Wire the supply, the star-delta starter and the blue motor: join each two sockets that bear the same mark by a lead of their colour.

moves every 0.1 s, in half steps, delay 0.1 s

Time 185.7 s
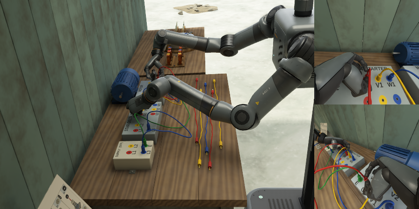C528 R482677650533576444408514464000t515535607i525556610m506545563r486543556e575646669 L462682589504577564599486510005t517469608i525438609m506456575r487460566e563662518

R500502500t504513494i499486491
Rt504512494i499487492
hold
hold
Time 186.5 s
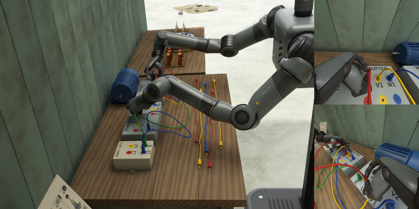C528 R482678650533576444408513464000t515535607i525556610m506545563r486544556e575647669 L462682589504577564599486510005t517469608i525438609m506456575r487460566e563662518

R501504498499500496500
R503506495500500492500
R501508494500500490500
R501508494498500490500
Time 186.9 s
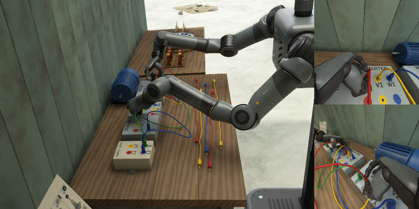C528 R483679650535575444408516464000t515535607i525557610m506545563r486544556e575646669 L462682589504577564599486510005t517469608i525438609m506456575r487460566e563662518

R501506496498500492500
R501504498501500494500
R501504498
R500506500
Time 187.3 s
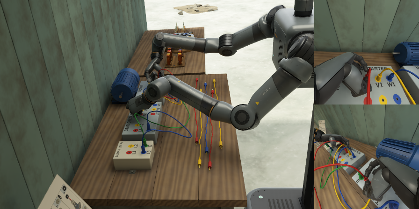C528 R483680649540572443409522464000t515535607i525556610m506545563r486544556e573645667 L462682589504577564599486510005t517469608i525438609m506456575r487460566e563662518

R500508502
R498508500
R500506500
R500504502
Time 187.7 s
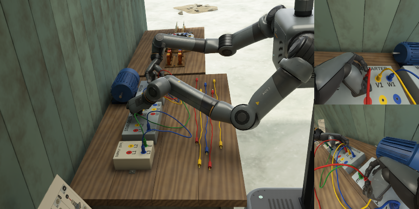C528 R483682648540572444409522464000t515535607i525556610m506545563r486544556e572645667 L462682589504577564599486510005t517469608i525438609m506456575r487460566e563662518

R500502502
Rt504514493i499485490r500499500
Rt505517491i499483488
Rt505519490i498481487
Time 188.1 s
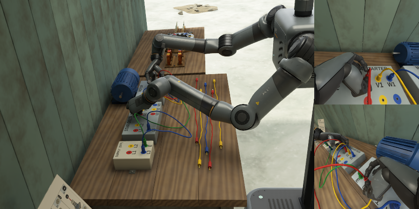C528 R483682648540572444409522464000t515535607i525556610m506545563r486543556e572645667 L462682588504577564599486510005t517469608i525438609m506456575r487460566e563662518

Rt506521488i499479484
Rt506523486i498477482
Rt507524485i498476481
hold
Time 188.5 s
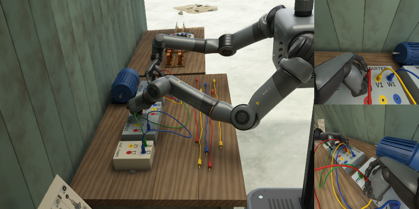C528 R483682648540572444409522464000t514535607i525556610m506545563r486543556e572645667 L462682589504577564599486510005t517469608i525438609m506456575r487460566e563662518

hold
hold
hold
R497506503
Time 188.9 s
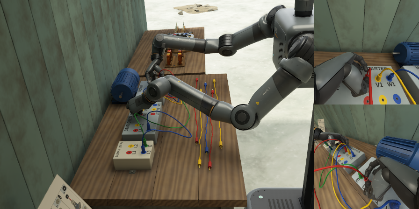C528 R483682649540572444409522464000t513535607i525556611m506545563r486543556e572645667 L462682589504577564599487510005t517469608i525438609m506456575r487460566e563662518

R495510505
R497512503
R499518502
R499522504
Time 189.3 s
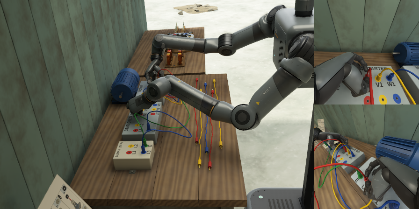C528 R483683649540572444409522464000t514535607i525556611m506545563r486543556e572644666 L462681588504577564599487510005t517469608i525438609m506456575r487460566e563662518

R499524502
R499528502
R499532504
R499530502
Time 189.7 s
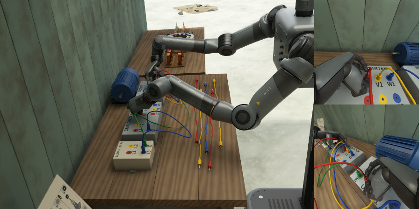C528 R483685649539573444409521464000t514535607i525556610m506545563r486543556e571644666 L462681588504577564599487510005t517469608i525438609m506456575r487460566e563662518

hold
R499522502498498499500
hold
hold
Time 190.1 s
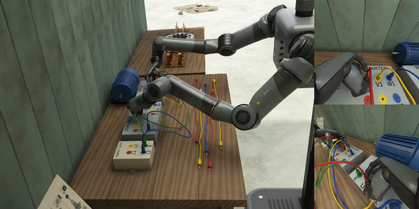C528 R483686649539573444409521464000t514535607i525556610m506545563r486543556e571644665 L462681588504577564599487510005t517469608i525438609m506456575r487460566e563662518

R500510502
R500502500
R498498500
hold
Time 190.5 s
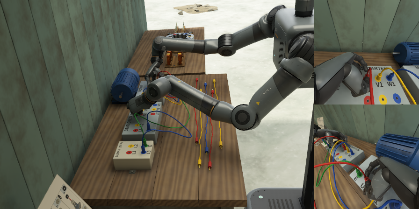C528 R483686649540573444409522464000t514535607i525555610m506545563r486543556e571645666 L462682588504577564599487510005t517469608i525438609m506456575r487460566e563662518

R498498500
R498498500t508525485i498476480
hold
hold
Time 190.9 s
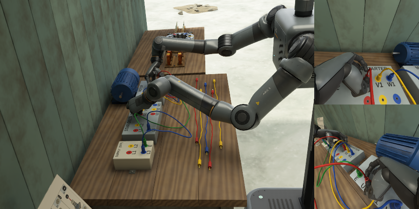C528 R483686649540572444409522464000t513535607i525555610m506545563r486543556e571645666 L462681589504577564599487510005t517469608i525438609m506456575r487460566e563662518

hold
R496500501498500500500 Lt500503500i500497500
Rt508519490i499483486m500500503r500499502 Lt500507500i501493500
Rt506506497i500497494m500500506r500498506
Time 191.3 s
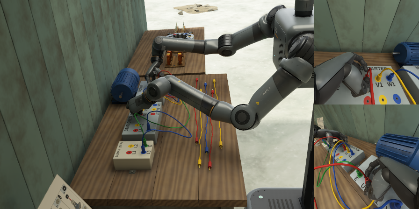C528 R483685649540572444409522464000t512535607i525555610m506545563r486543556e572645666 L462681589504577564599487510007t517470608i525437609m506456575r487460566e563662518

R496498501t505494500i501508498m500498509r500499506
R498498500t504492501i501510499m500499508r500499506
Rt503492501i501510500m500500506r500500506 L500500500
Rt501494501i500505501r500499504
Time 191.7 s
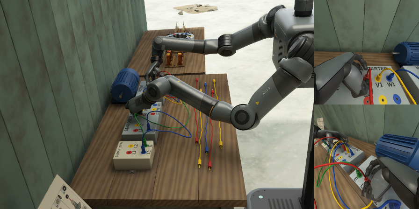C528 R483685649540572444409522464008t517529607i525563609m506543573r487541563e572645666 L462682589504577564599486510015t517476608i526432609m506456575r487460566e563662518

Rt501497500i500501500
Rt500501500i500499500 L500498500
R500494500 L500494500
R498486500t499502500 L500488498
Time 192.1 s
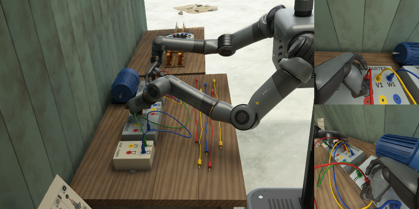C528 R483685649540572443409522464012t518526608i526565609m506544575r487540566e571644666 L462681589504577564599486510015t517476608i526431609m506456575r487460566e563662518

R497472505 L500478492
R494460510 L499466488
R493446514504500501500 L500454484496502501500
R495438515509502502500 L503446479488502503500e485482479
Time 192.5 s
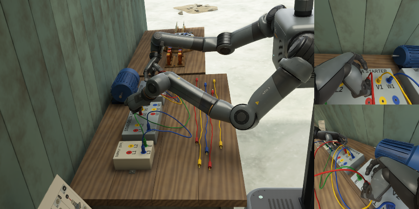C528 R481678650540572444409522464011t517527608i526565609m506544575r487540566e570642667 L461675587504577564599487510015t517476608i526431609m506456575r487460566e562661517

R503438514517506504500 L514446472479504505500
R513440511527508508500 L527448465467506510500
R527450512531510509500e542516539 L541458454461508511500
R538462514535510510500 L552468443460508511500
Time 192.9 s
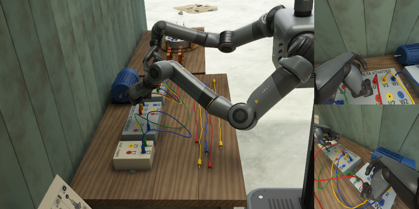C528 R483665654534582454407523472011t517528608i526565609m506544575r487540566e573642671 L465664579501588548599494509015t517476608i526431609m506456575r487460566e559657512

R548478513535510510500 L566482429459508510500
R557490514535510510500 L579494416457508510500
R566496518537510510500 L590500401457508510500
R576496519537510510500 L599500395459508510500
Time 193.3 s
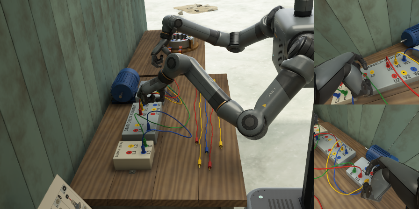C528 R493662658524594477403521486011t517528608i526565609m506544575r487540566e586646680 L480661561494598519600506504015t517476608i526431609m506456575r487460566e564658499

R585498521537510510500 L606500389457508510500e577494400
R587500523535510510500 L606500389457508510500e587484400
R587506523535510510500 L603504394457508510500e597476406
R584516524535510508500 L594510402459508510500e601466415
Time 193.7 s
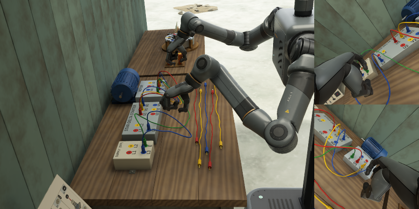C528 R512662664515599502401515500011t517528608i526565609m506544575r487540566e603649688 L502661536485598488599515495015t517476608i526431609m506456575r487460566e581657478

R571522522532510507500 L574516423463508509500e592480446
R556524518526508504500 L552518449471506507500e591554520
R547526518521506503500 L540520460475504506500e607618598
R548534520526508506500 L539532458471504507500e620600610
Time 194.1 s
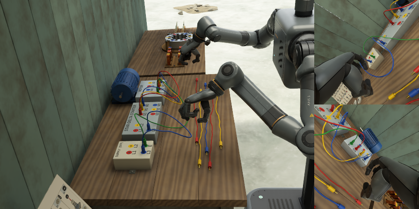C528 R527666668510597524401508509011t517528608i526565609m506544575r487540566e620649693 L517664520476591466597520485015t517476608i526431609m506456575r487460566e603658469

R556548522533510509500 L542546453461504509500e618530540
R558558521535510508500 L538560460457506510500
R551564517537510510500 L527570473457506510500
R538564514539510509500 L513572487465506510500
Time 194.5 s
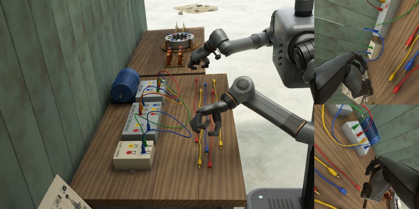C528 R539677674506589546401498517011t517528608i526565609m506544575r487540566e634648694 L525674511469576443595521476015t517476608i526431609m506456575r487460566e627668479

R527560512537512510500 L504566499477506507500
R521550510535512510500 L500554502486504503500
R515538503533510509500 L500542500
R508526498528508508500 L501530498
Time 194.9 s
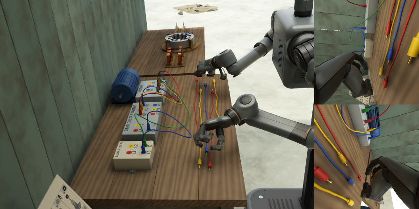C528 R545689677505573568404485523011t517528608i526565609m506544575r487540566e638650692 L525687510463564433593521470015t517476608i526431609m506456575r487460566e633665476

R501518498520504506500 L502520500500500500500
R500510500511502502500 L500510502
hold
L500500500
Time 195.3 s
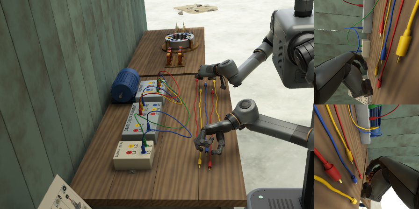C528 R545692677505564577405479524011t517528608i526565609m506544575r487540566e636654690 L526690510463564433593521469015t517476608i526431609m506456575r487460566e634665477

hold
hold
L500452500500498500500t500495500i500505500e488500494
L498404500500494500500e472508502
R500500500 L497400505500476500500t500498499i500502499e445536535
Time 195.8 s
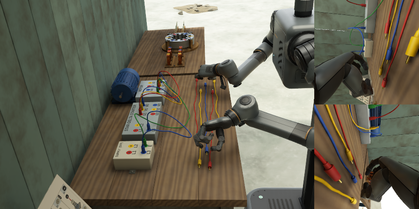C528 R545691677505564577405479524011t517528608i526565609m506544575r487540566e636654689 L526683509464564432593521471012t517474608i526434609m506456575r487460566e633665476

L498420509498458500500t501489496i499509495m500500498r500500498e417560569
L502454516498448500500t500499500i500501500m500499500r500500501e409560587
L505484519500444500500t501495498i500507498m500500499r500500499e426552606
L505496519500444500500t499504502i500497503m500500501r500500501e452546628
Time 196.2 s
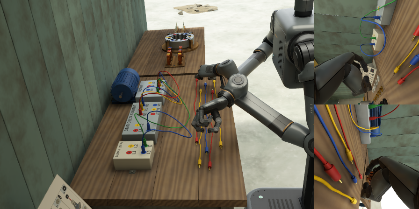C528 R545692677505564577405479524011t517528608i526565609m506544575r487540566e636654689 L527669512491564424597522506003t518468606i525439607m506456574r487460566e615678495

L506508519500444498500e461532624
L503546512500446498500e469516589
L497582505498450500500e483506557
L498594499498466500500i500499500e499502531
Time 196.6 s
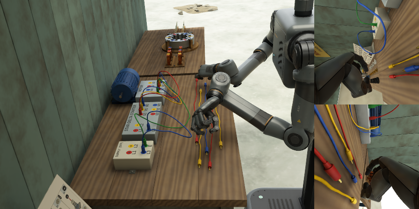C528 R545692677505564576405479524011t517528608i526565609m506544575r487540566e636654689 L529676515519564426589521541007t517470608i525437609m506456575r487460566e610682513

L500584498500486500500
L502552500
hold
hold
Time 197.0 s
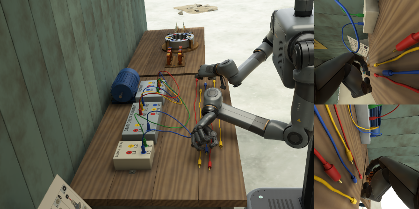C528 R545692677505564577405479524011t517528608i526565609m506544575r487540566e636654689 L529690515527564428584521550008t517471608i525437609m506456575r487460566e611682517

L500500498500500500500
L500492498t500502500i500497500
L500450500t500505500i500495500
R500500500 L499410504500506500500
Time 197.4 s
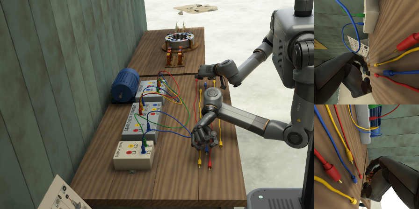C528 R545692677505564577405479524011t517528608i526565609m506544575r487540566e636654689 L529688514527564428584521550009t517472608i526435609m506456575r487460566e611682517

L502404518500524500500
L504420534500540500500
L505456558500550500500e511500479
L505488575500554500500e521500477
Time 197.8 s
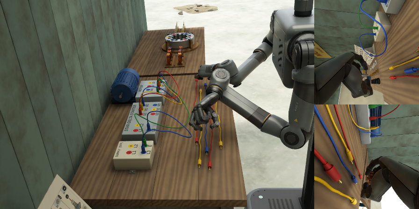C528 R545692677505564577405479524011t517528608i526565609m506544575r487540566e636654689 L529669520510564424593521531015t517476608i526432609m506456575r487460566e608682516

L506500577500554500500e527498475
L505508567500554500500e531496464
L506548542500554500500e552488432
L506586517502550500500e567476406
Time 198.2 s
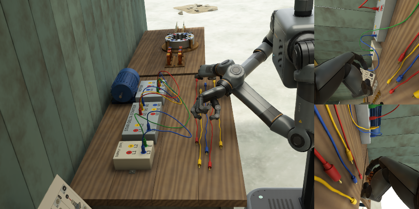C528 R545692677505564576405479524011t517528608i526565609m506544575r487540566e636654689 L529670535479564426597522491015t517476608i526432609m506456575r487460566e613682509

L507600504502534500500e556472421
L504590499502516500500
L500554500
L500518502502502500500
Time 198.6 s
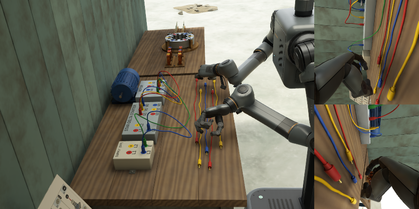C528 R545691677505564577405479524011t517528608i526565609m506544575r487540566e636654689 L529690537464564432593521470015t517476608i526432609m506456575r487460566e624677494

L500502500
hold
L500500498t501497500i500503500
L498502500500496500500t501497499i500503499
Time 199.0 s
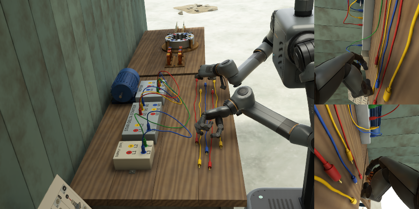C528 R545692677505564577405479524011t517528608i526565609m506544575r487540566e636654689 L529690537463564433593521470015t517476608i526432609m506456575r487460566e625677494

R499502502 L496506501500490500500t501488496i499511495m500500498r500500498
R499504502 L494512499500482500500t500497500i500503500m500499500r500500501
R499506502500502502500 L493518497498476499500t501493498i500507497m500500499r500500499
R499508502 L489522496498470500500t499505502i500497503m500500501r500500501
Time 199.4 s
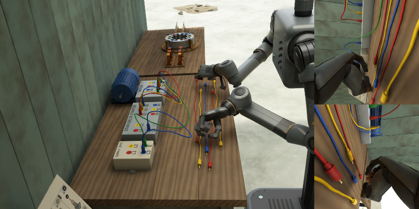C528 R545692677505564577405479524011t517528608i526565609m506544575r487540566e636654689 L528692537470564429596521479004t518468606i525439607m506456574r487460566e624678497

R499510504500502500500 L486526495500466500500t500501500i500502500
R499512502 L488524493500468500500t499503502i500496503
R499514502500502500500 L491520490500472500500t500501501i500498501
R499516502 L494512481500480500500i500497501
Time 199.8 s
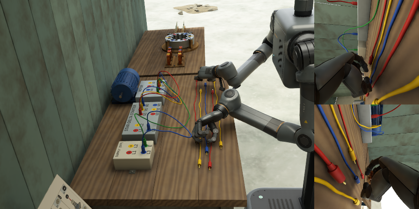C528 R545695678506564577406479525011t517528608i526565609m506544575r487540566e636655689 L526698535488564424598521502006t517470607i525439609m506456575r487460567e619681508

R500518502 L496508474500488500500
R500518500e496500501 L497504470
R500518500 L499502469
R500516500 L499500471
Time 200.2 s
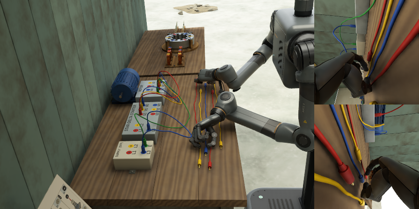C528 R544699678506564577406479526011t517528608i526565609m506544575r487540566e635656688 L526699529494564423597521510007t517470608i525437609m506456575r487460567e618682510

R500516500 L500502475
R500514500 L500506482
R500510500 L499510488
R500510500 L501512494
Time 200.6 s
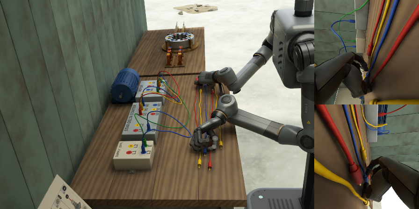C528 R544701678506564577406478526011t516528608i526565609m506544575r487540566e635657688 L525700525494564424597521510007t517470608i525437609m506456575r487460567e620681507

R500510500 L501516496
Rt502499500
Ri500499500
R498510500t502503499i500495498m500500499r500500499 Li500500502
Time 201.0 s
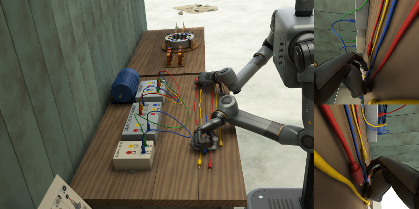C528 R545702678506564577406478526010t516528607i526566609m506544575r487540566e635657687 L525700525493564424597523510007t517470607i525437608m506456575r487460567e620681506

Rt502507498i499492497m500500497r500500497
Rt502508498i499491497 Lt501497500i500499501
R500504500500500498500m500500497r500500497 L499506496t500495500e496498493
R500500500t502504499i500495499m500500497r500500497 L499500496
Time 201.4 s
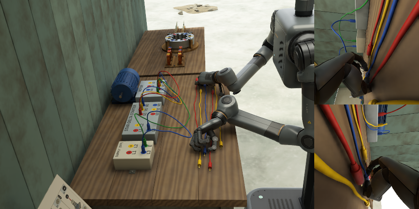C528 R544702678506564576406478526002t517534605i525559606m506544572r487540564e635657687 L525700525493564424597522510007t517469607i525436608m506456575r487460567e620681506

R500498500m500500497r500500497 L499500496
Rt501504499i499495499m500500497r500500497
Rm500500497r500500497 Lt500498500
Rt500502500i500497500m500500497
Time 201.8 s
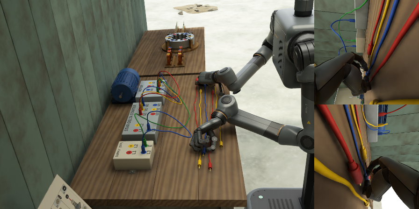C528 R544702678506564576406479526001t517534606i525558607m506544568r487540560e635657687 L525700524494564424597521510003t517465607i526436608m506456575r487460567e620681505

Rt500501500i500498500m500500497r500501498 Lt500498500
L500502500t500498500
Rt501503500i500497499r500502499 L500504500t500498500
Lt500498500
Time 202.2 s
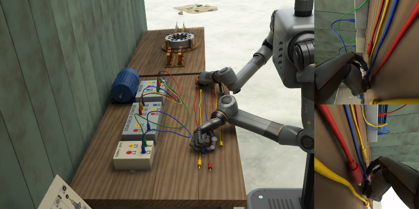C528 R544702678506564576406479526001t517534606i525558608m506544565r487541558e635657687 L526700524494564423597521510001t517463607i526436608m506456575r487460567e620681505

Lt500498500
Lt500498500
R500502500 Lt500498500
Lt500498500
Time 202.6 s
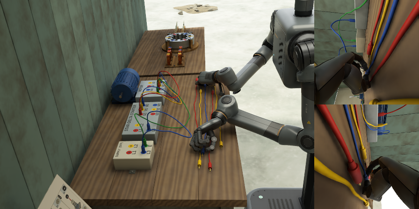C528 R544701678506564576406479526001t517534607i525558608m506544565r487542557e635657687 L526700524494564424597522510000t517461608i526436608m506456575r487460567e620681505

Rt501504498i500496498r500500501 Lt500497500
R500498500t501508497i499492496m500500501 L500500500t501499499i500502500
R500494500t502513494i499487493 L500496500t502492495i499510496m500500498r500500498
R500486500t502515493i499486492m500500499r500500499 L500490500t504484489i499518491m500500497r500500497
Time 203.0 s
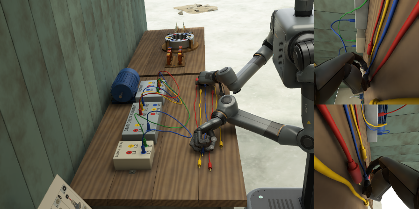C528 R545701678507564576406479526000t517535607i525558608m506544565r487542558e635657687 L526700524494564424597521510000t517460607i525436609m506456575r487460567e620681505

R500482500t502510496i499490494m500501498 L500484500i499517490
R500480500r500501498 L500480500i499516491m500500497r500500497
R500482500 L500482500m500500497r500500497
R500490500 L498490499t504483489i499517490m500500497
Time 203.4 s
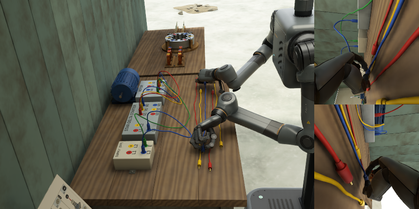C528 R545697678506564576406479526000t516535607i525558609m506545564r486543557e635656688 L526696524494564424597521510000t517460607i525437609m506456571r487460563e619681506

L498496499m500500497r500500497
Lt504482489i499518490m500500497
Lt504482488i499518489m500500497r500499497
Lt504481488m500500497
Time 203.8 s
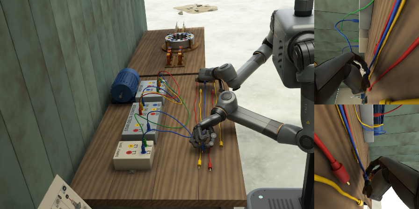C528 R545697678507564576406479526000t516535607i525558609m506545564r486543556e635656688 L525696524494564424597521510000t517460607i525437609m506456567r487460560e619681506

Lt505481487i499519488m500500497r500499498
Lt505480487m500499498r500499499
Li498520488r500499499
Lt505480486i498520487r500499499
L503500503
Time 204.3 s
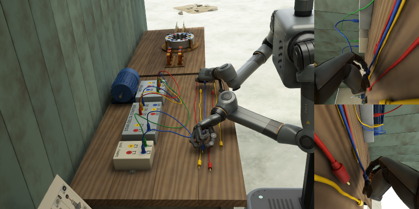C528 R544697678507564576406479526000t516535607i525558609m506545564r486543556e635656688 L525696524494564423597521510000t516460607i525437609m506455564r487458557e619681506

L512496516t505479485i498521486
L519494530t506478485
L524492540
L526490541t507478484i498522485
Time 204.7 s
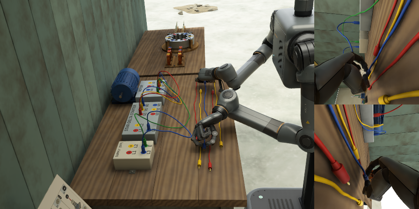C528 R544697678507564576406479526000t516535607i525558609m506545564r486543556e635656688 L528695528494564424597521510000t515460607i525438609m506455564r486458556e620681508

L525492537
L519494528
L509498514
hold
